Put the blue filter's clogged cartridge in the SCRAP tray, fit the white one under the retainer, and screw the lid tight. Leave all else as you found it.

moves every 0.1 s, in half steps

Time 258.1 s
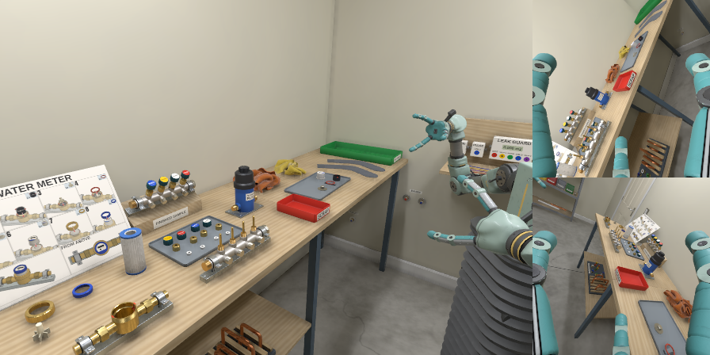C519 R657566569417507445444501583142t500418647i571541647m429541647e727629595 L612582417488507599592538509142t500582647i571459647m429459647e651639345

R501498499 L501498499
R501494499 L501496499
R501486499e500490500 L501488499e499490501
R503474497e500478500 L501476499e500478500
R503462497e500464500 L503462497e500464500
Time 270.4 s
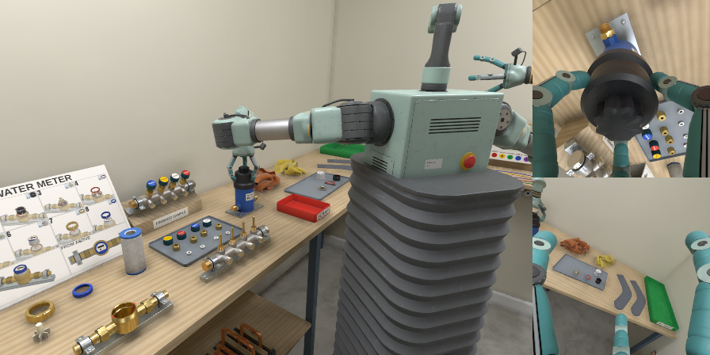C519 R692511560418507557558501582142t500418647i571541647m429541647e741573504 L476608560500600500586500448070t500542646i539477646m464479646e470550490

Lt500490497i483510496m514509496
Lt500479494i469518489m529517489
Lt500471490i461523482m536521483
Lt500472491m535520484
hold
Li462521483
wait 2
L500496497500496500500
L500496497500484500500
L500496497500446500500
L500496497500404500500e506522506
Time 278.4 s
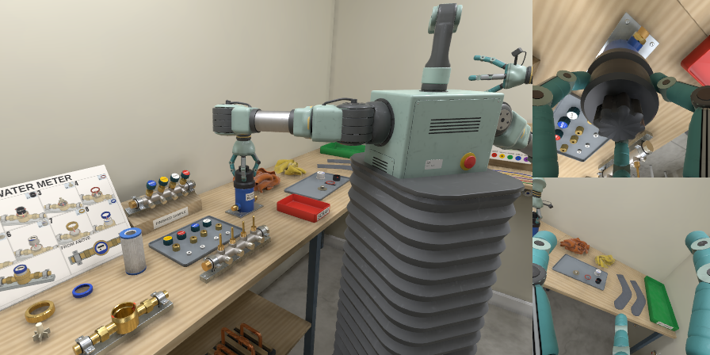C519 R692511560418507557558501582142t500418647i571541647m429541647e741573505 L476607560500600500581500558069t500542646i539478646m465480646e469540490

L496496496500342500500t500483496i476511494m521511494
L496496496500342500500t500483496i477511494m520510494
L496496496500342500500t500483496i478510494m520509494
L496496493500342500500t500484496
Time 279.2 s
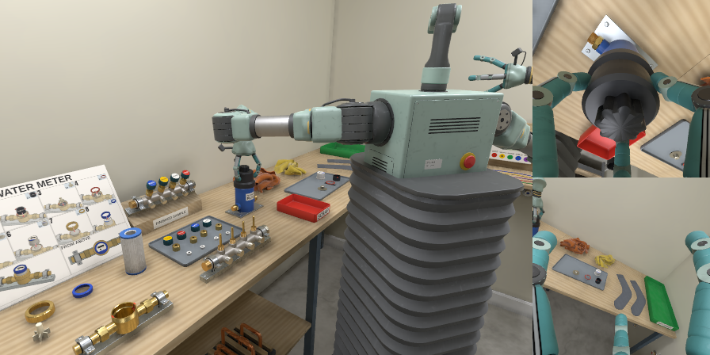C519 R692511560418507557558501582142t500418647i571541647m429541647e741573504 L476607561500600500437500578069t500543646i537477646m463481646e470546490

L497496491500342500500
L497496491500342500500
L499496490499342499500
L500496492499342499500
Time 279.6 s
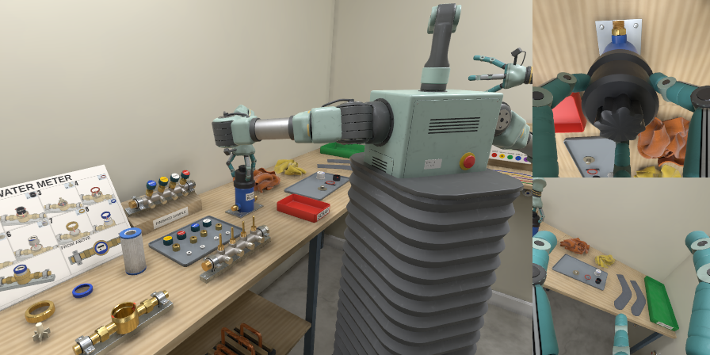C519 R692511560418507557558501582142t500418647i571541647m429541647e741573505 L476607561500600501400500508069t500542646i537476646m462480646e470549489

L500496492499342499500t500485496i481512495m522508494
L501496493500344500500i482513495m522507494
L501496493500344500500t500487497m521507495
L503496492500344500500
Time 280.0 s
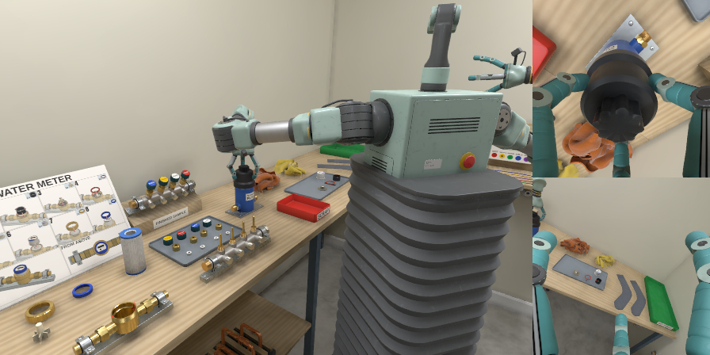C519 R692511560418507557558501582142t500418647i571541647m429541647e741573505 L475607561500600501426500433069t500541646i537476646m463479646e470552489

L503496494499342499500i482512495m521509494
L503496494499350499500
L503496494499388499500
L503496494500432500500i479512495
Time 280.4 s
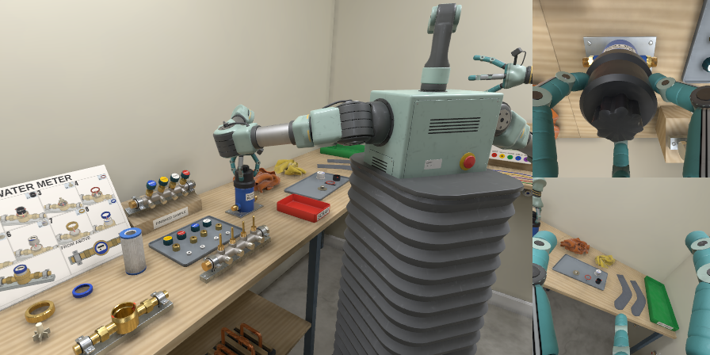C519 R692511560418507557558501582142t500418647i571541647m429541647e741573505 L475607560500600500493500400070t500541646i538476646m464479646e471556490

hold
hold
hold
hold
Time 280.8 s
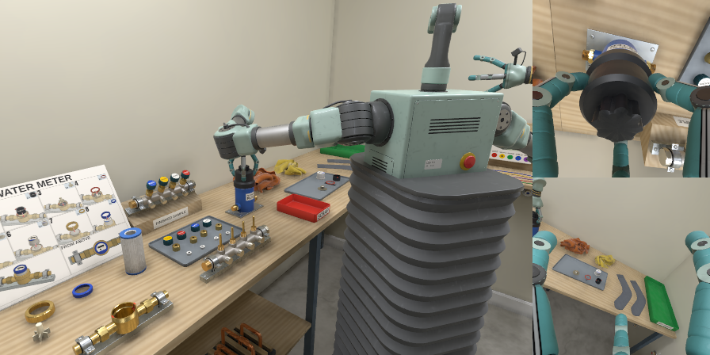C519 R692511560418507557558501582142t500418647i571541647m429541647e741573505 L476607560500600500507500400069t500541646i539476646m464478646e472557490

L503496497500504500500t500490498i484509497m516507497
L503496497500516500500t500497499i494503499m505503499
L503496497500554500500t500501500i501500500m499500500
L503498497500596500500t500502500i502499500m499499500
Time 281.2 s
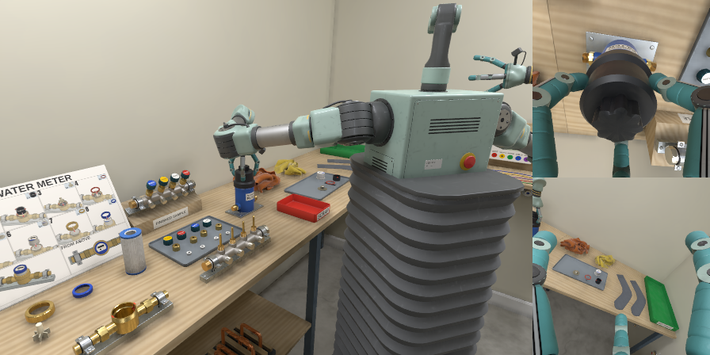C519 R692511560418507557558501582142t500418647i571541647m429541647e741573505 L476607560500600501494501400073t500542646i539474646m462478646e471556490

L501498496500630500500t500503500i503499500m498498500
L500498497500648500500t500504500i504499500m498498500
L500498497500654500500i503499500m499498500
L501498499500656500500i501500500m500498500
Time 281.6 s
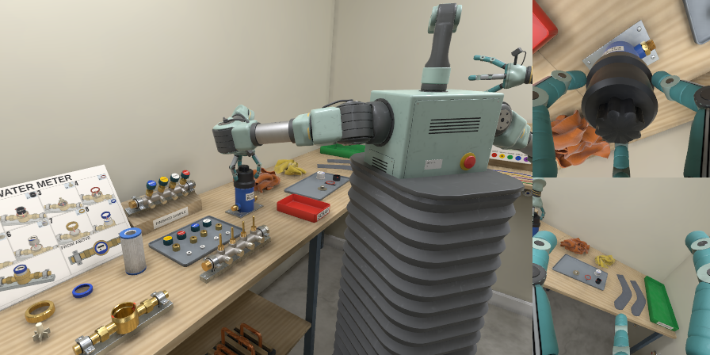C519 R692511560418507557558501582142t500418647i571541647m429541647e741573505 L476607560500600501428500430080t500546646i542474646m459476646e471553489

L500496497500656500500i499501500m501499500
L500496497500656500500
L500498497500658500500t500502500m501500500
L500498497500658500500m500501500
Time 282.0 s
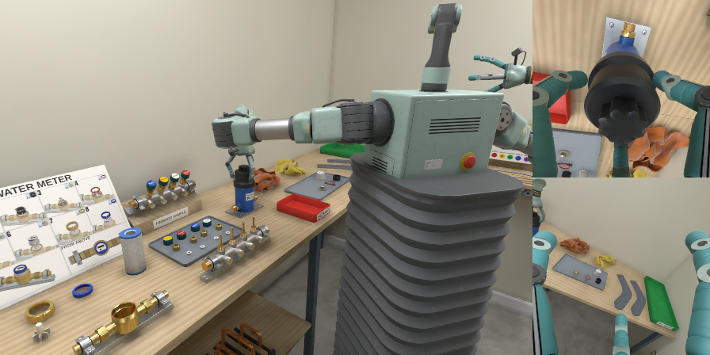C519 R692511560418507557558501582142t500418647i571541647m429541647e741573505 L476607560501600500400501504080t500547646i542474646m459475646e470549489

L500498497500658500500i500501500
L500498497501656501500
L499498499501656501500
L499498499501656501500
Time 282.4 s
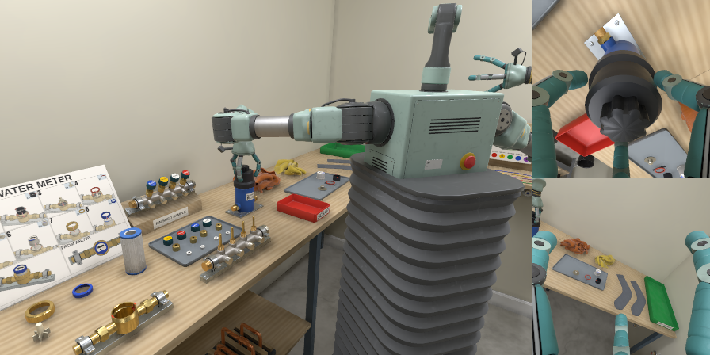C519 R692511560418507557558501582142t500418647i571541647m429541647e741573505 L476607560500600500434500575080t500548646i542475646m459476646e470546489

L500498497500656500500
L500496497500656500500m499500500
L500498497500656500500
L500496497500658500500
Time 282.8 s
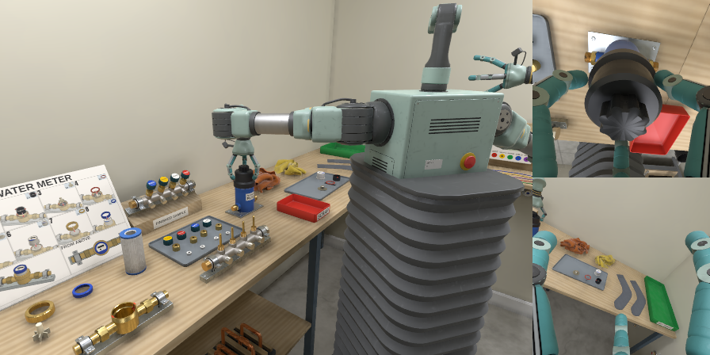C519 R692511560418507557558501582142t500418647i571541647m429541647e741573505 L476607560500600500509500600081t500548646i542475646m458476646e469542490

L500498497500658500500
L500498497500658500500
L500498497500656500500
L500498497500656500500
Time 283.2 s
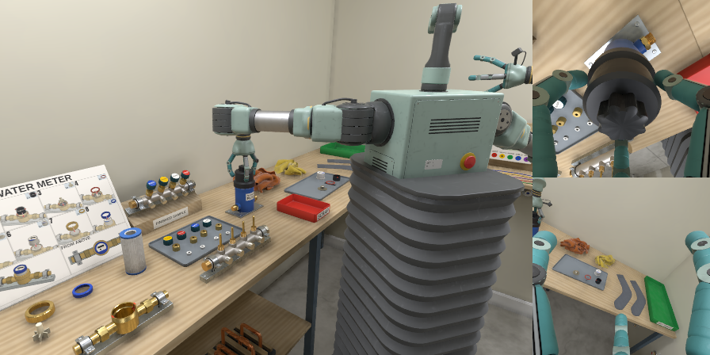C519 R692511560418507557558501582142t500418647i571541647m429541647e741573505 L476607560500600500579500561081t500548646i542475646m458476646e469540490

L500496497500656500500
L500498497500658500500
L499496499500658500500
L499498499500650500500t500496500i497503500m504502500
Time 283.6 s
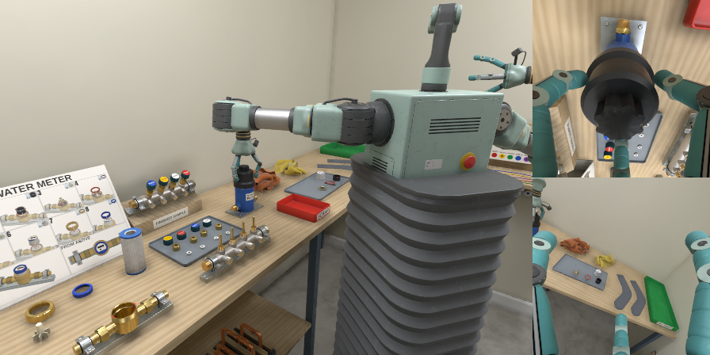C519 R692511560418507557558501582142t500418647i571541647m429541647e741573505 L476607560500600500599500485081t500548646i542475646m458476646e470537490

L499498499500608500500t500495500i496503500
L500498497500552500500i496503500m505502500
L500498497501476499500t500500501i500501500m504502500
L501498496501416499500t500495499i494505499m506504499
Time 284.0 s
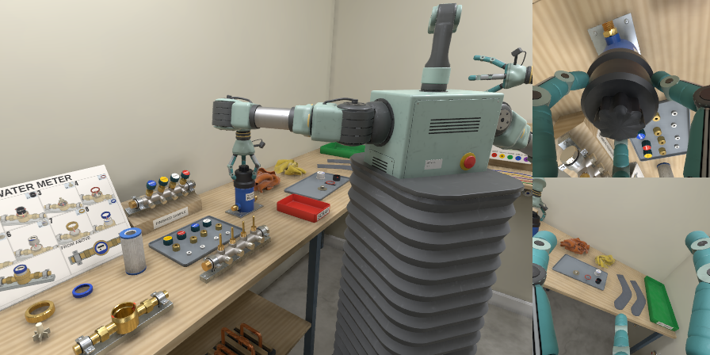C519 R692511560418507557558501582142t500418647i571541647m429541647e741573505 L476607560500600500592500460075t500546647i541476646m462478646e470536491

L500498497501374499500t500482496i478514494m520512494
L500498497500354500500t500471491i464520487m533519486
L500496497500346500500t500471491i463521485m535521484
L499496496500344500500t500474492i466518487m531518487
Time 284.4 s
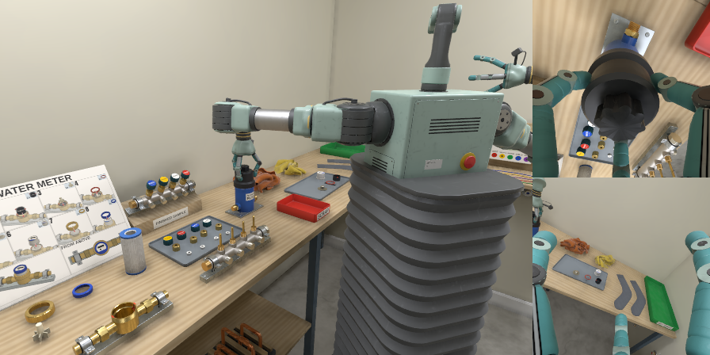C519 R692511560418507557558501582142t500418647i571541647m429541647e741573505 L476607560500600500595500531068t500542646i538479646m465480646e469538490

L499496496500344500500t500476493i469516489m528516489
L499496496500342500500t500479494i472514491m525515491
L497496497500342500500t500480495i474513492m524514492
L496496496500342500500t500481496i475512493m523513493
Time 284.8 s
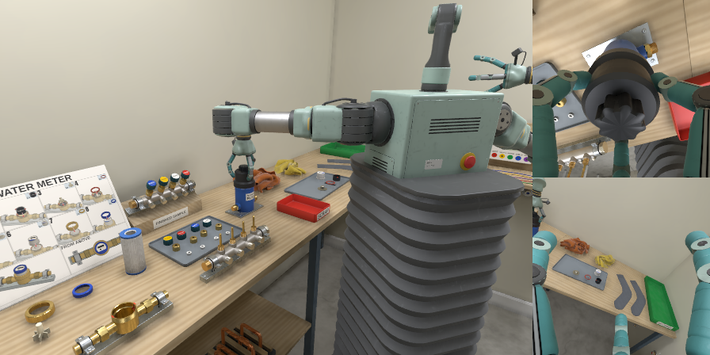C519 R692511560418507557558501582142t500418647i571541647m429541647e741573505 L476607561500600500543500590069t500543646i538479646m465480646e469541490

L496496496500342500500m522512493
L497496494500342500500t500481496i476512494
L497496494500342500500
L497496494500342500500i478511494m523511493
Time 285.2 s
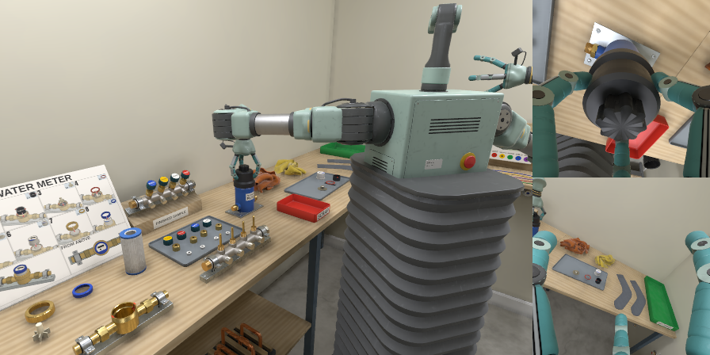C519 R692511560418507557558501582142t500418647i571541647m429541647e741573504 L476607561500600500464500593069t500544646i537479646m464481646e469543490

L497498494500342500500t500481496
L496498493501342499500m523510493
L496498493501342499500t500482496
L497496491501342499500
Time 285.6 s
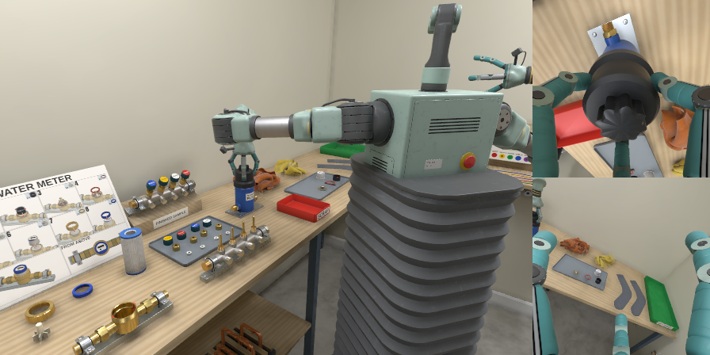C519 R692511560418507557558501582142t500418647i571541647m429541647e741573505 L476607561500600501407500537069t500543646i537478646m463480646e470546489

L497496491499342499500i480512494m523510493
L499498493499342499500e507532507
L499498493499342499500t500484497i482513495m523509494
L500498492500344500500m522509494
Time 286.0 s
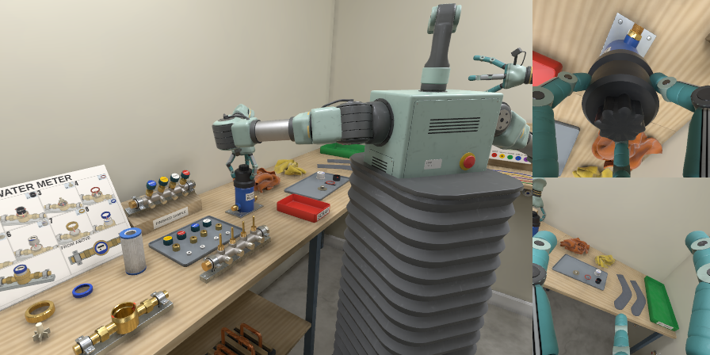C519 R692511560418507557558501582142t500418647i571541647m429541647e741573505 L476606561500600501409500458069t500542646i537478646m463479646e470550490

L500496492500344500500t500485497
L501498493500344500500t500486497i482513495m520510494
L501498493501342499500t500487497
L501498493501350499500t500488497i482512495m519510495
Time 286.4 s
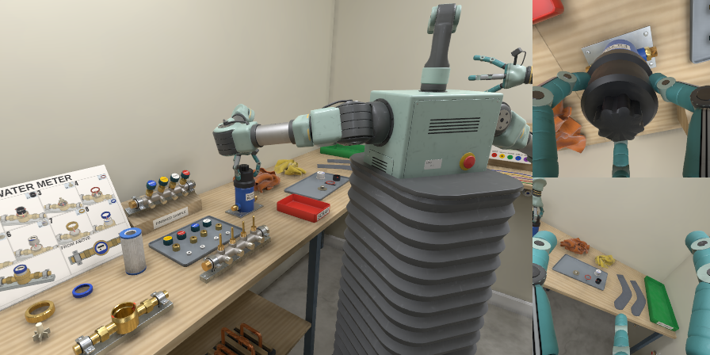C519 R692511560418507557558501582142t500418647i571541647m429541647e741573505 L476606561500600501467501405069t500541646i538477646m464478646e471554490

L501498493500388500500
L501498496499432499500i482512495
L501498496m519511494
hold
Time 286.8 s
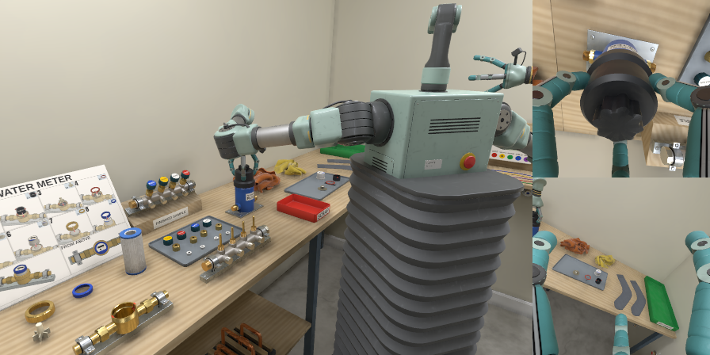C519 R692511560418507557558501582142t500418647i571541647m429541647e741573505 L476606560500600500506500400069t500541646i539477646m464478646e472557490

L501498496500496500500i480513495
hold
hold
hold
L501498496500506500500t500491498i485509496m514509496
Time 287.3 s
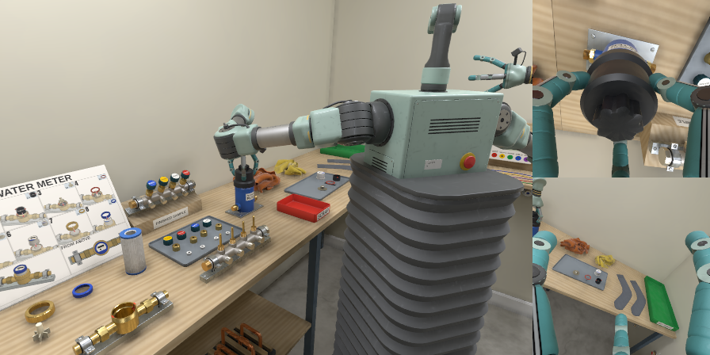C519 R692511560418507557558501582142t500418647i571541647m429541647e741573505 L476606560500600500507500400069t500541646i539477646m465478646e472557490

L501498496500518500500t500497499i495503499m505503499
L501498496500556500500t500501500i501500500m499500500
L501498496500596500500t500502500i502499500m499499500
L501498496500630500500t500503500i503499500m498498500
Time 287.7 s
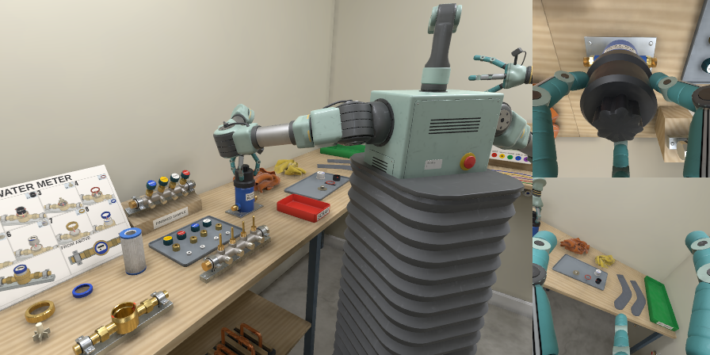C519 R692511560418507557558501582142t500418647i571541647m429541647e741573505 L476606560500600500479500402074t500543646i540475646m461477646e471556490

L501498496500648500500t500504500i504499500m498498500
L501498499500654500500
L501498499500656500500i501500500m500498500
L500496497501656501500i499501500
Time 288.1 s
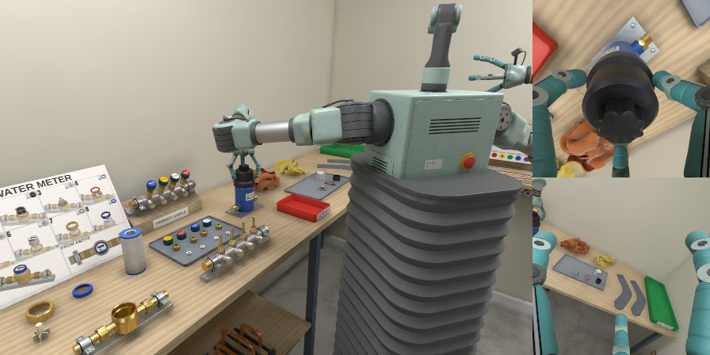C519 R692511560418507557558501582142t500418647i571541647m429541647e741573505 L476606560500600500416500446080t500547646i543475646m459475646e470552490

L500496497501656501500
L500498497500656500500t500501500
L500498497500658500500m500501500
L500498497500658500500t500501500m500501500
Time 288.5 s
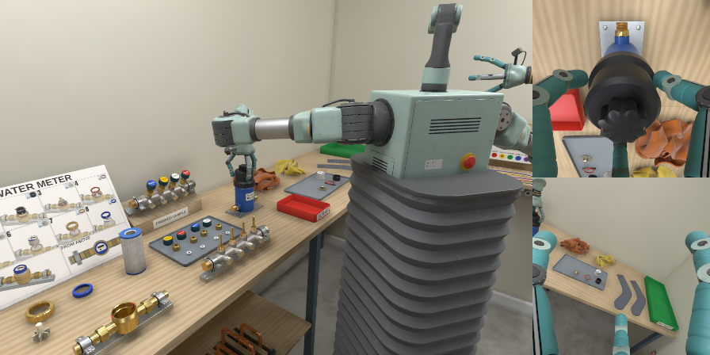C519 R692511560418507557558501582142t500418647i571541647m429541647e741573505 L476606560500600500403500524080t500547646i542476646m459475646e470548489

L500498497500658500500
L499498499500656500500m499501500
L500498497500656500500
L499498499500656500500
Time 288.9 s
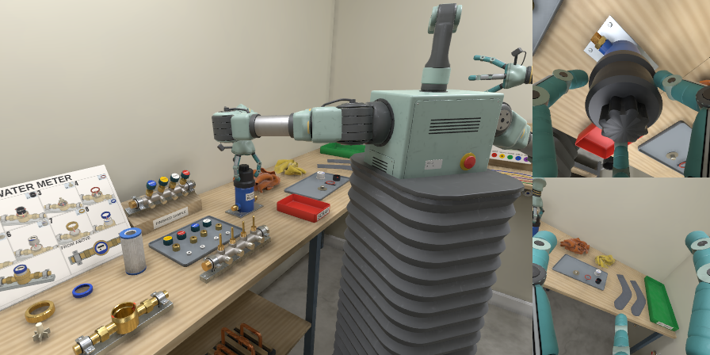C519 R692511560418507557558501582142t500418647i571541647m429541647e741573505 L476606560500600500451500587081t500548646i542476646m458476646e470545490

L500496497500656500500
L500496497500656500500
L500496497501658501500
L500498497501658499500
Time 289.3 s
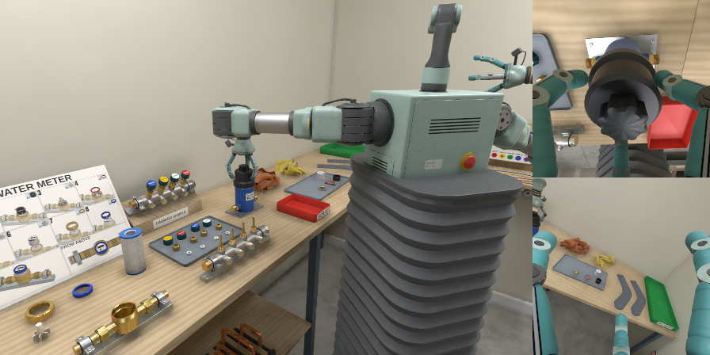C519 R692511560418507557558501582142t500418647i571541647m429541647e741573505 L476606560500600500530500596081t500548646i542476646m458476646e469542490

L500498497500658500500
L500498497500656500500
L500498497500656500500
L500498497500656500500
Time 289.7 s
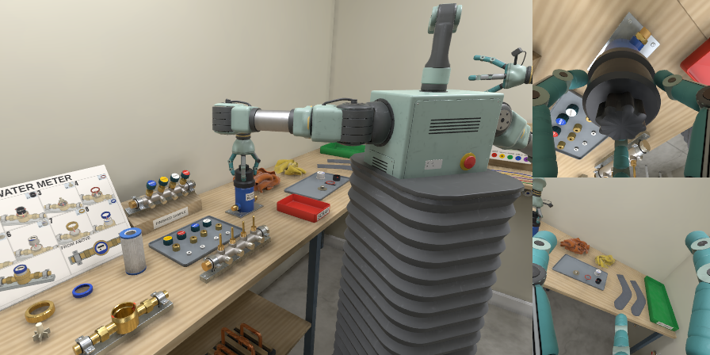C519 R692511560418507557558501582142t500418647i571541647m429541647e741573505 L476606560500600500590500544081t500548646i542476646m458476646e469539490

L500498497500656500500
L499496499500658500500
L500498497500650500500t500496500i496502500m504502500
L500498497500608500500t500489500i490506500m510506500
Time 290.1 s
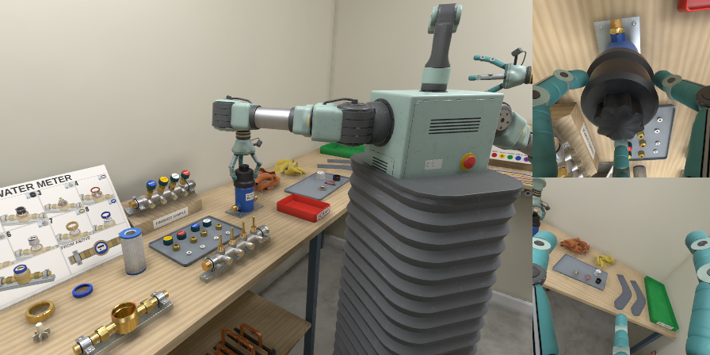C519 R692511560418507557558501582142t500418647i571541647m429541647e741573505 L476606560500600500594500467077t500546646i541476646m459477646e469536490

L500498497500552500500t500492500i490506499m510506499
L500498497500476500500t500483496i478514494m522513494
L500496497501416499500t500473491i465522485m532519486
L500496497501374499500t500470490i462523483m535520484
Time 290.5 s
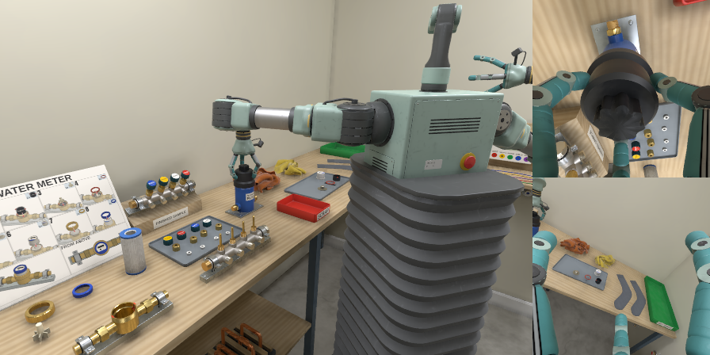C519 R692511560418507557558501582142t500418647i571541647m429541647e741573505 L476606560500600500597500474069t500542646i538477646m465480646e469536490

L500496497500354500500
L500494497500346500500m533519485
L499494499500342500500
L497494497500342500500
